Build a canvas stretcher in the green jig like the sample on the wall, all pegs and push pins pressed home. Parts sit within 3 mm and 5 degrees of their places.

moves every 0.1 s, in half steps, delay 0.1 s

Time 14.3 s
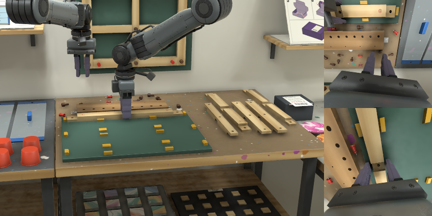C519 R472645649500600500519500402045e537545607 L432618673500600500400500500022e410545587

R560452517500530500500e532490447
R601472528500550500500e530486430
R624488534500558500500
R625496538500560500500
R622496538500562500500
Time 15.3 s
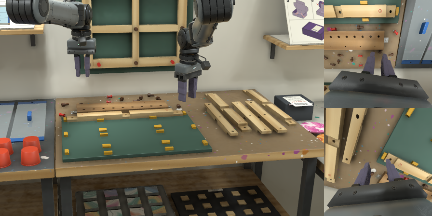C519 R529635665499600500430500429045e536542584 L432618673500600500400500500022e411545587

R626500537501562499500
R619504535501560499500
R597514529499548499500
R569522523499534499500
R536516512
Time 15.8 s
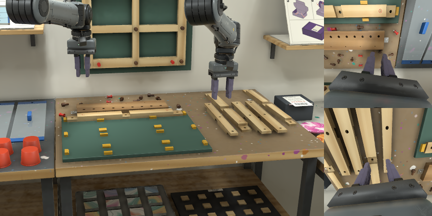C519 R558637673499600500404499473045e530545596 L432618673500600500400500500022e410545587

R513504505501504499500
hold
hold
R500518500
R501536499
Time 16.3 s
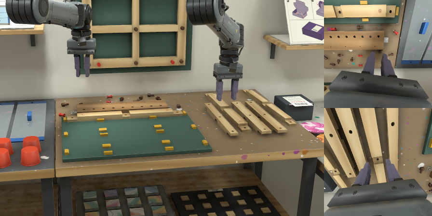C519 R562639675500600500403500477045e532545599 L432618673500600500400500500022e410545587

R501538501
R501534501
R500530500
R499526499500502500460
R499514501500502500460
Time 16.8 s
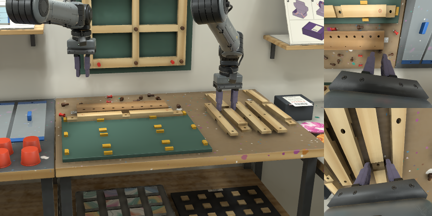C519 R562649674500600500403500477045e535545603 L432618673500600500400500500022e410545587

R499504501500500500460
hold
hold
R500500500500500500462
hold
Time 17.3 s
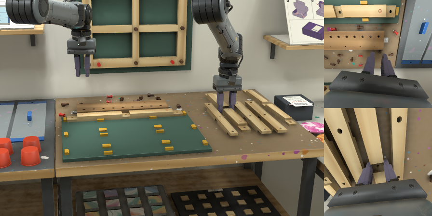C519 R562650675500600500402500478034e535545604 L432618673500600500400500500022e410545587

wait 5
R501472499e486502486
R496446493500496500500
R472446468500484500500
R448460437499470499500
R429478411500460500500
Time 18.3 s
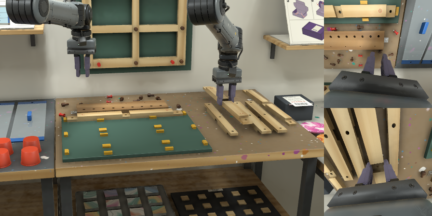C519 R559641672500600501404500473034e532545597 L432618673500600500400500500022e410545587

R420492402500454500500
R416500398499450501500
R416502400499450501500
R416502400500452500500
R416500400500452500500e548452437
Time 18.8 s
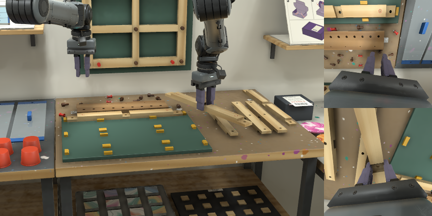C519 R538638646501600500424500435034e535536570 L432618673500600499400500500022e410545587

R416500398499452501500
R415500399499452501500
R418500399500450500500
R416500398501450501500
R415500396499452501500e530494508
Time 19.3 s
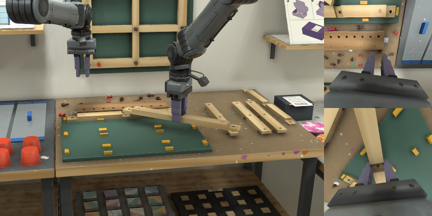C519 R514639619501600500462500408034e550525560 L432618673500600499400500500022e411545587

R415500399499452501500e510506513
R413500400499452501500e497514517
R419502403500454500500e484520518
R434508419500462500500e474520514
R453510442500472500500
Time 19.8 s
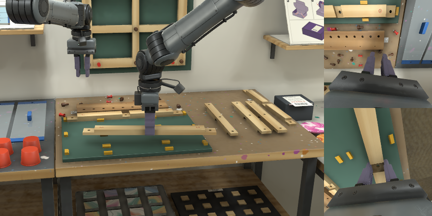C519 R491639591500600500507500400034e553527564 L432618673500600500400500500022e410545587

R477506473499486501500
R492502491
hold
R500500500500500500500
hold
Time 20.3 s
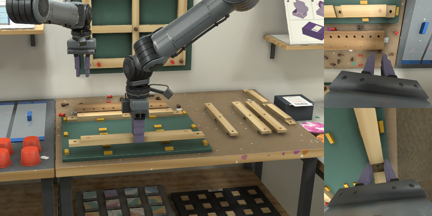C519 R485641584500600500520500402034e550529565 L432618673500600500400500500022e410545587

R500510500502500496500
R501518499
R499520499502500496500
R503518500
R500512500
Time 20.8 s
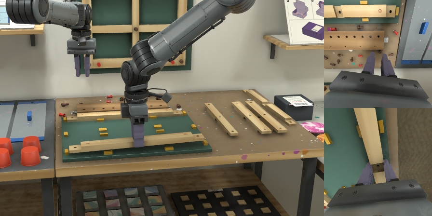C519 R485644583503600501520500402034e547531566 L432618673500600500400500500022e410545587

R500508500
R497504500
R496502498
R497504497500502500500
R497506497500500503500
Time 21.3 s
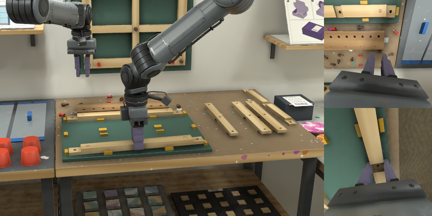C519 R485646583502600501520500402034e546531566 L432618673500600500400500500022e410545587

R497506497500500503500
R499504499
hold
hold
hold
R499502499500500500511
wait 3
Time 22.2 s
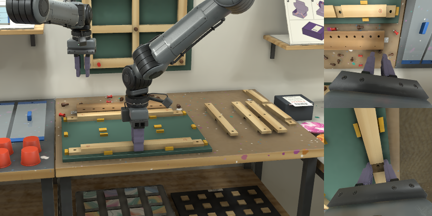C519 R485647583500600500520500402034e546531566 L432618673500600500400500500022e410545587

hold
hold
R501484501
R506456503500502500500
R526446522500510500492
